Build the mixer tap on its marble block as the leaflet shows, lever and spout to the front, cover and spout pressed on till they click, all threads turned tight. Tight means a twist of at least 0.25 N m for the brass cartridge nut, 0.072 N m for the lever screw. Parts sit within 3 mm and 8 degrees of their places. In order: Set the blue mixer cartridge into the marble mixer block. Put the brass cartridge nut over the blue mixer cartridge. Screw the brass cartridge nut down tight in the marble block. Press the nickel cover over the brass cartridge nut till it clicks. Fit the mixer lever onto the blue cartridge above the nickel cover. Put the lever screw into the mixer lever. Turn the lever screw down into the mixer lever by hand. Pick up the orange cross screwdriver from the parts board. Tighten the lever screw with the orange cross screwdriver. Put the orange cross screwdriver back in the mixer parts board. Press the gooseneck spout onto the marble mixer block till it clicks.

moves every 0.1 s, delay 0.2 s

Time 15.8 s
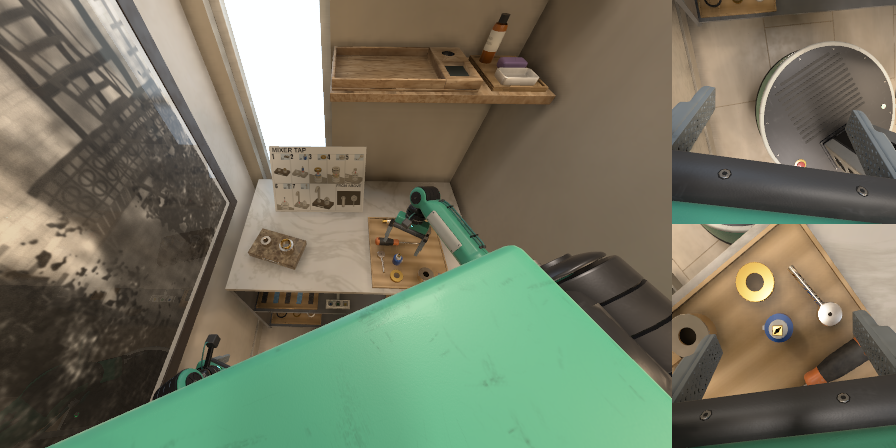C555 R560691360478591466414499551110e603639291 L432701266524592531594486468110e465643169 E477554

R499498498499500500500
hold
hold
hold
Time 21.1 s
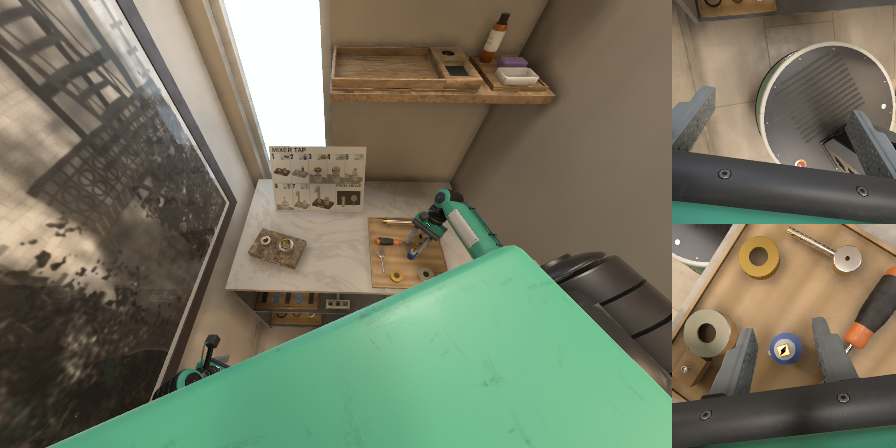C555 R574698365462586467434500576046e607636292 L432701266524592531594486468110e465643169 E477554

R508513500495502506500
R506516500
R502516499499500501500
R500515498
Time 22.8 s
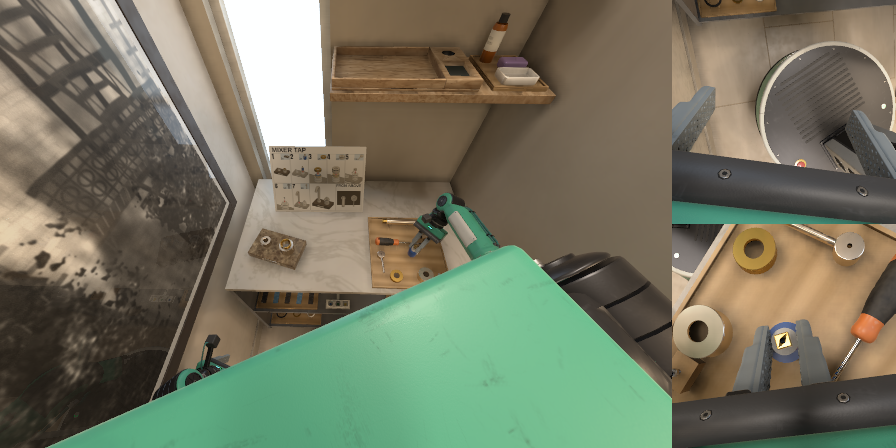C555 R574700366455582466440500580021e604637292 L431701266524592531594486468110e465643169 E477554

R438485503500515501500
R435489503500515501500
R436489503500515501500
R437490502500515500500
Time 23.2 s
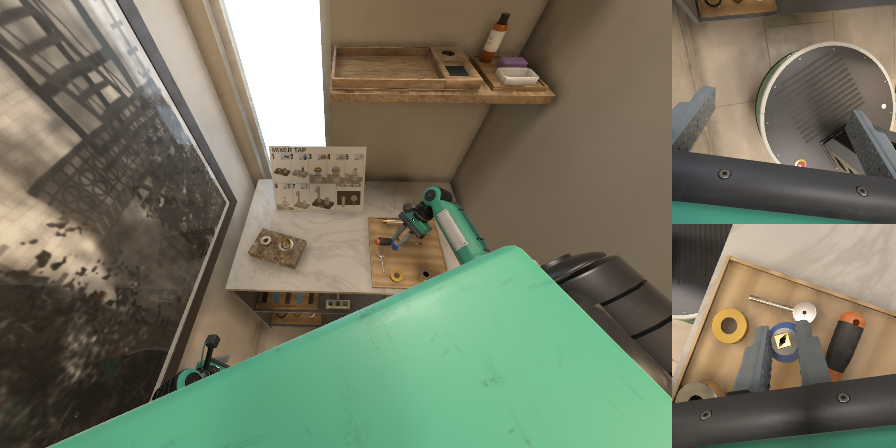C555 R549690367448582476458500591021e594644288 L432701266524592531594486468110e465643169 E477554

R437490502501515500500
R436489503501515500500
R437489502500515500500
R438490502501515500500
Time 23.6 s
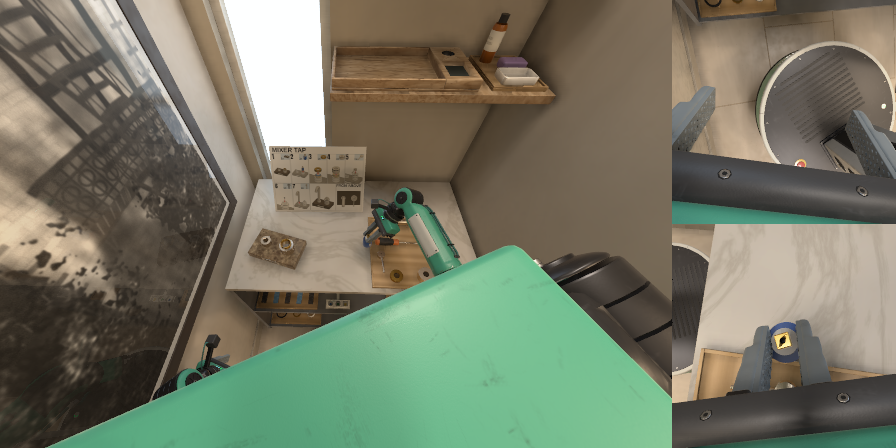C555 R521686369444582489481500598021e577650286 L432701266524592531594486468110e466643169 E477554

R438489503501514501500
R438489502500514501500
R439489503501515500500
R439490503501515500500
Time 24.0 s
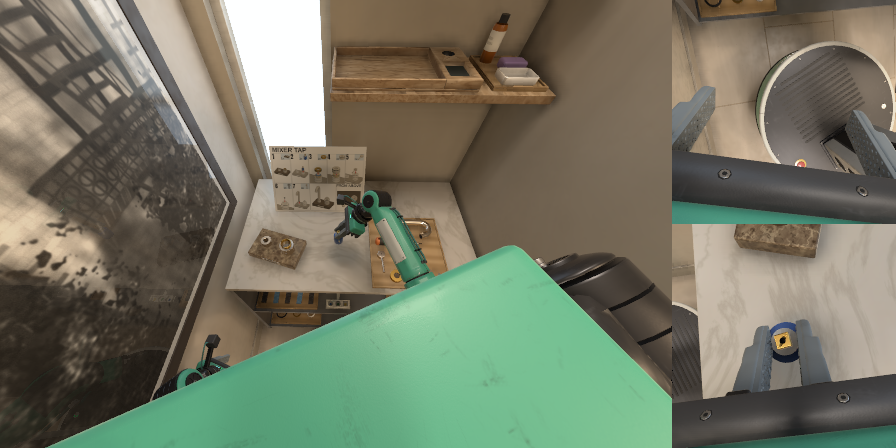C555 R493682370443582501503501600021e558653285 L432701266524592531594486468110e466643169 E477554

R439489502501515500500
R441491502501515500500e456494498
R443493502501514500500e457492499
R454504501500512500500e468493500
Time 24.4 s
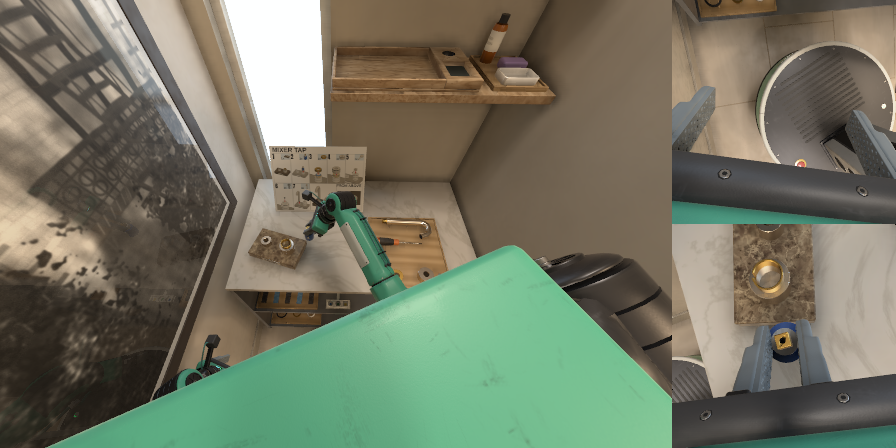C555 R463677372445582517529500596021e538651283 L432701266524592531594486468110e466643169 E477554

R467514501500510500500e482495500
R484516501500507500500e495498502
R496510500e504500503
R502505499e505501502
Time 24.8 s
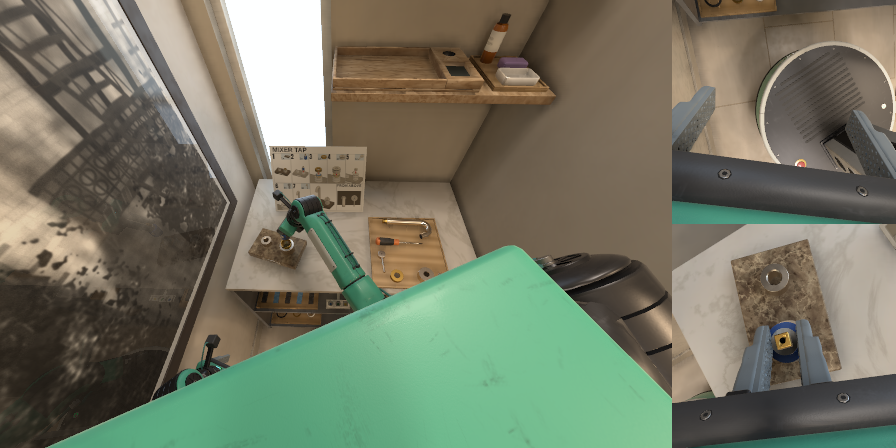C555 R447682373449582525543500590021e529649283 L432701266524592531594486468110e466643169 E477554

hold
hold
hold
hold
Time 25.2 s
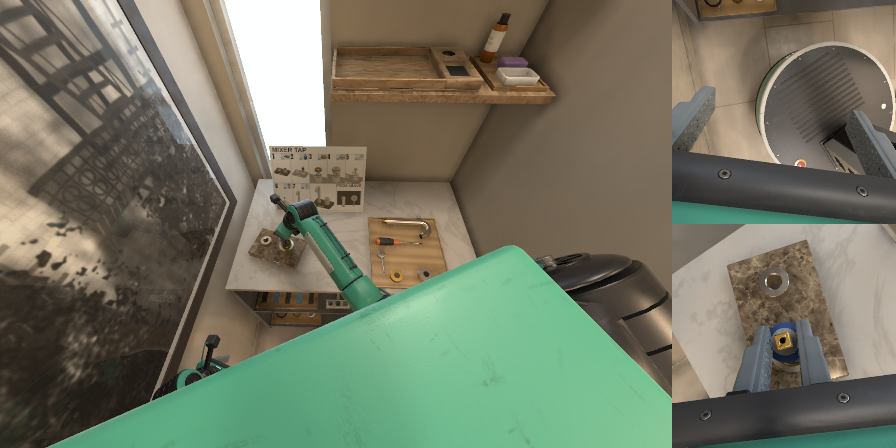C555 R447683372449582525543500590021e529649284 L432701266524592531594486468110e466642169 E477554

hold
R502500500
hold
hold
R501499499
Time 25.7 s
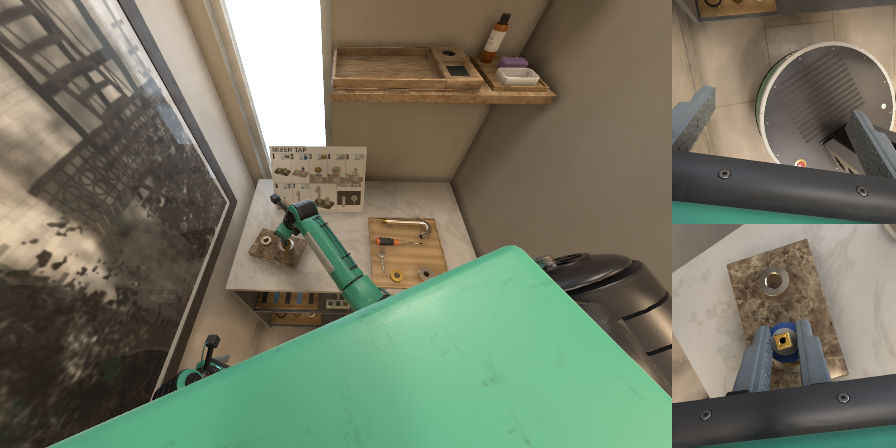C555 R447683373449582525543500590021e530649284 L432701266524592531594486468110e466643169 E477554

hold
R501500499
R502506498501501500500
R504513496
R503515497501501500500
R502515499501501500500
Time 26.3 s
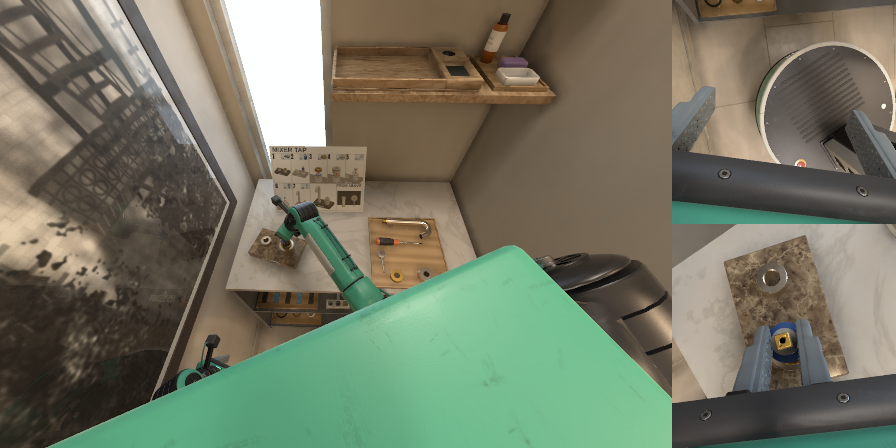C555 R448687372449582526544500590021e530650282 L432701266524592531594486468110e466643169 E477554

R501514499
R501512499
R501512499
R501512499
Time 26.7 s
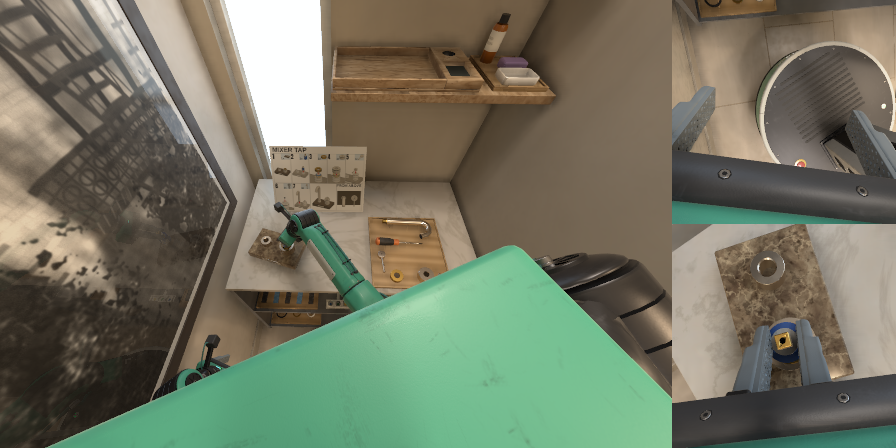C555 R448693372449582527545499589021e531650281 L432701266524592531594486468110e466643169 E477554

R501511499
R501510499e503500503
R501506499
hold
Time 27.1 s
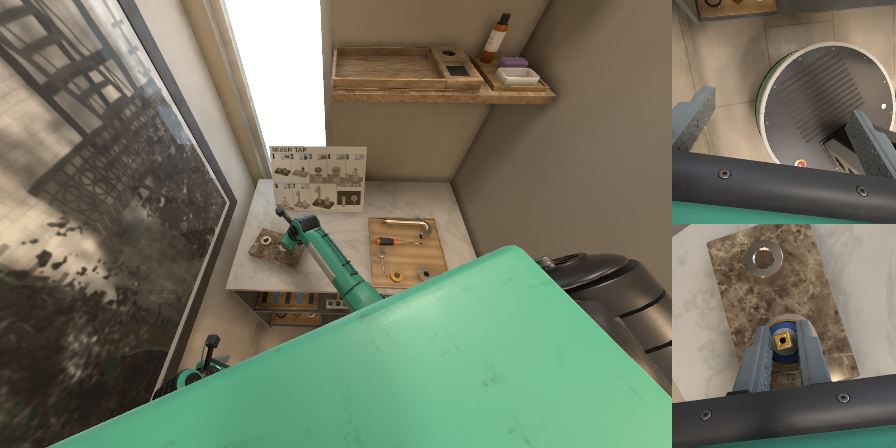C555 R448699372449582527545499589021e531650282 L432701266524592531594486468110e466643169 E477554

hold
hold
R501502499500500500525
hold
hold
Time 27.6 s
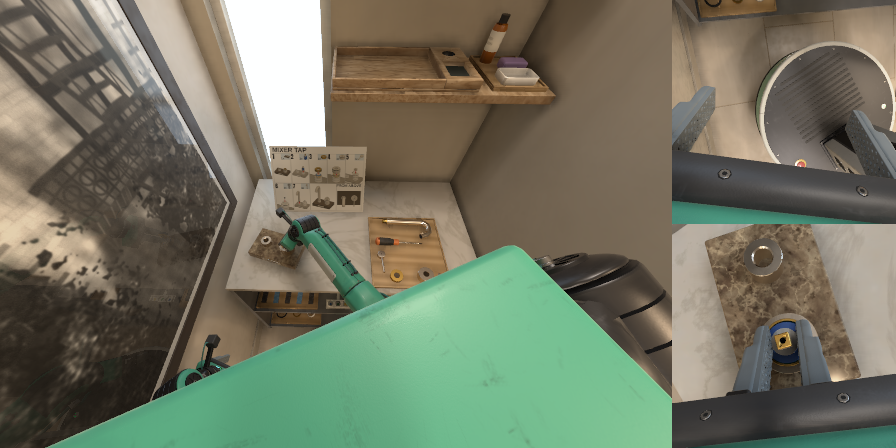C555 R448699372449582527545499589031e531650282 L432701266524592531594486468110e466643169 E477554

hold
hold
hold
hold
R501499499
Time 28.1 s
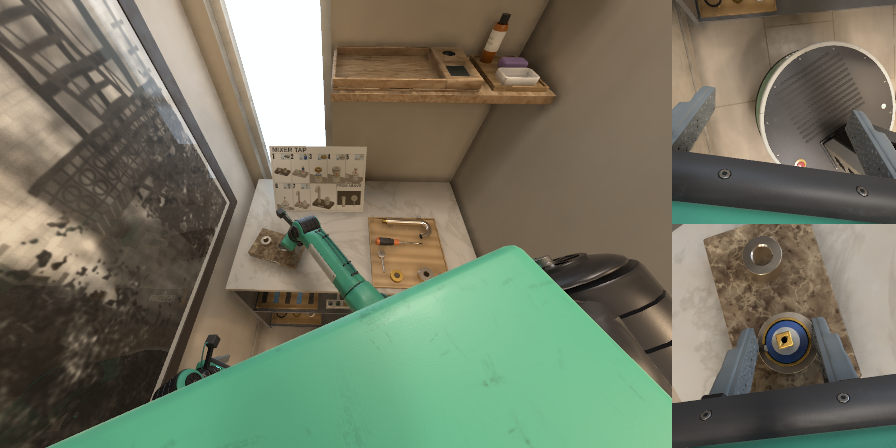C555 R448699372449582527545499589046e531650282 L432701266524592531594486468110e466643169 E477554

hold
R503490498499499499500
R506474496499498499500
R518469493499493497520
R537476487498486494500
R551487484497482493500e542505508
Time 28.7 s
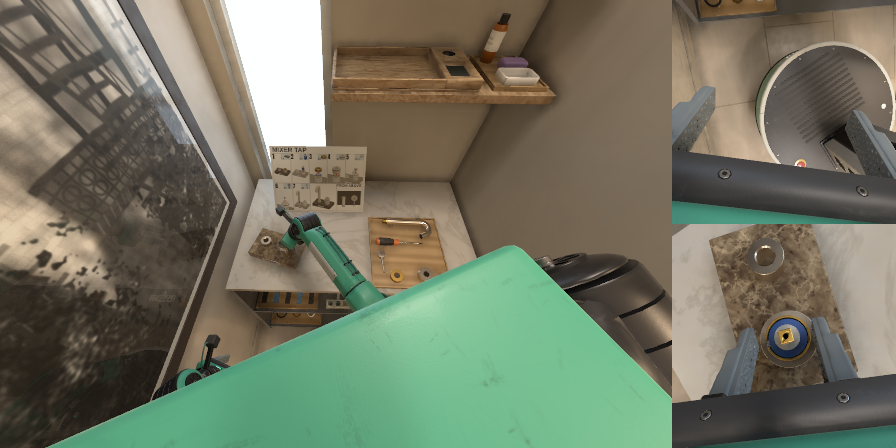C555 R451692371449583525542499591046e534651281 L432701266524592531594486468110e466643169 E477554

R559499483497480492500e549504509
R562507483498478491500
R562509482498478490500
R561508483499479490500
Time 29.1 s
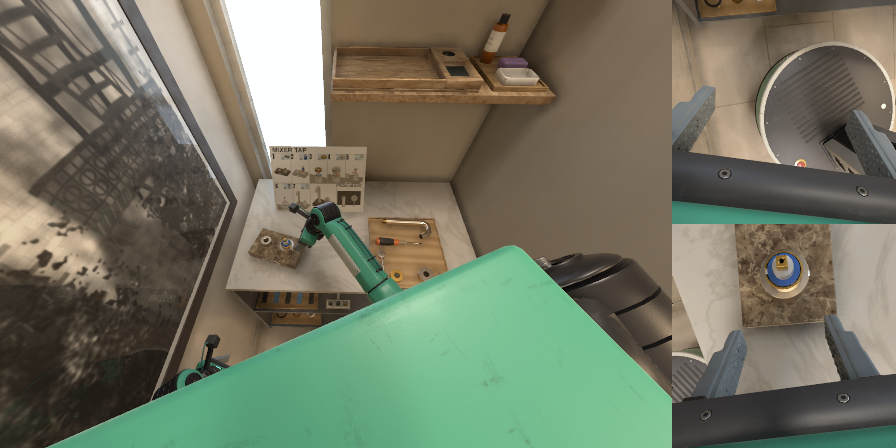C555 R473689364455589509516498599066e554653284 L432701266524592531594486468110e466643169 E477554

R562508483500478490500
R561508484500478491500
R561508484501479491500e551489501
R563508484502479491500e554486499
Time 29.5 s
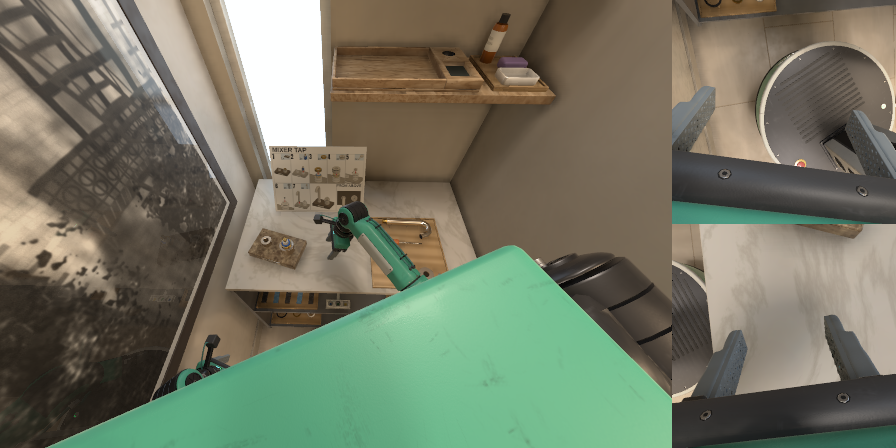C555 R500692357468595496483498599066e575651284 L432701266524592531594486468110e466643169 E477554

R562508485503479491500e552483496
R561507485504479491500
R561507485504479492500
R559511486504479492500
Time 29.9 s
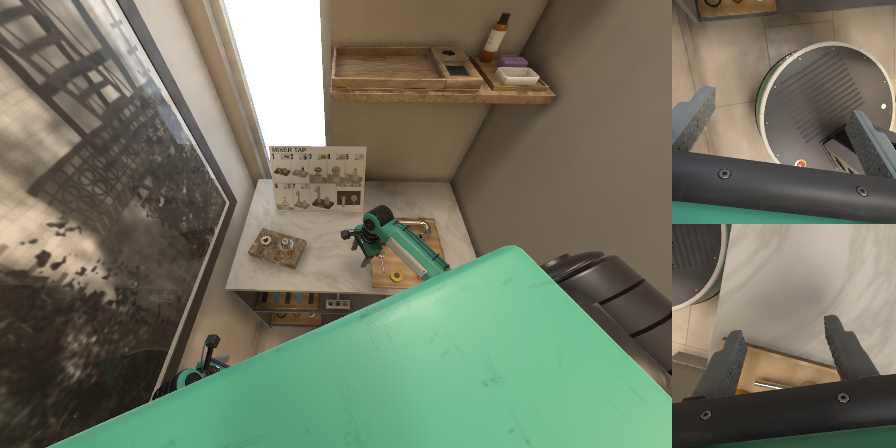C555 R530696350485599493449499586066e598643282 L432701266524592531594486468110e466643169 E477554

R556518487505479493500
R547522489505482494500
R533523492505487496500
R519517496503492497500
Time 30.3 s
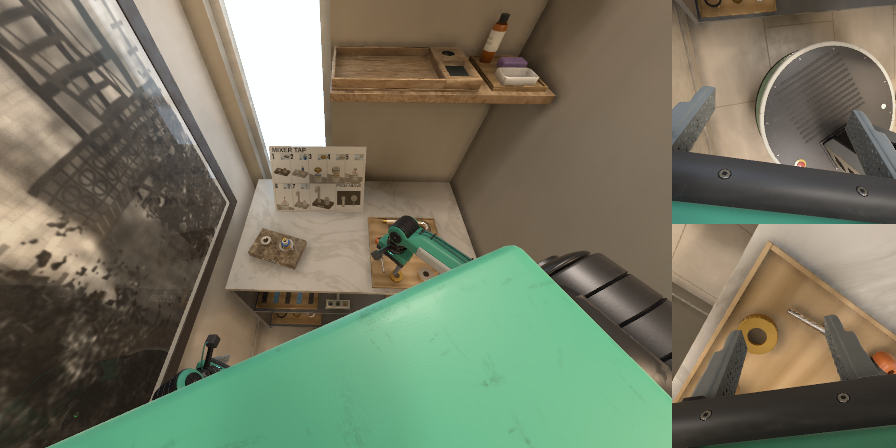C555 R554704345497600498425500566066e617633277 L431701266524592531594486468110e465643169 E477554

R507507498501496498500
hold
R499499499
hold
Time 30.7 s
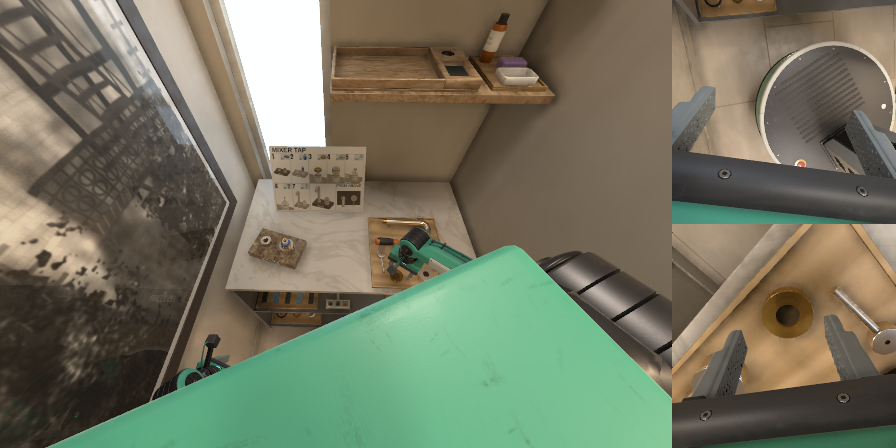C555 R560709344500600500420500559066e619631276 L432701266524592531594486468110e465643169 E477554

hold
hold
R498499499
hold
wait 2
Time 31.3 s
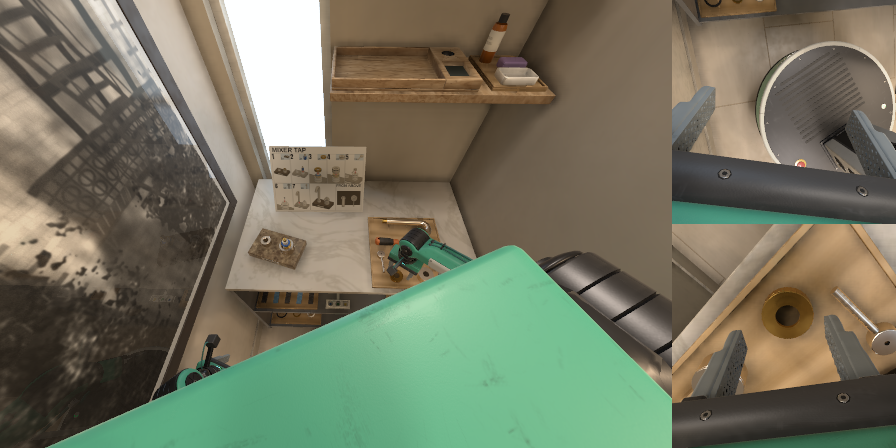C555 R559709344500600500420500560066e619631276 L432701266524592531594486468110e465643169 E477554

R500512501
R500525502
R499526501
R499521500
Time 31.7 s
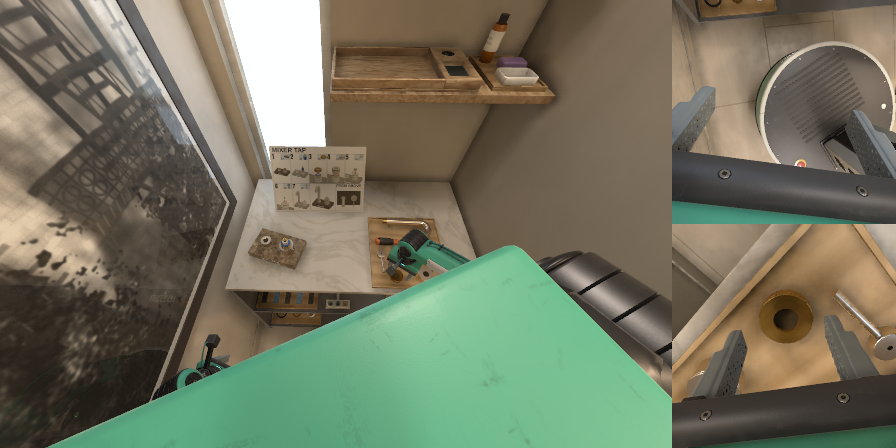C555 R559716345500600500420500560066e617633276 L432701266524592531594486468110e465643169 E477554

R500511499
R500503499501500500472
R500500499
hold
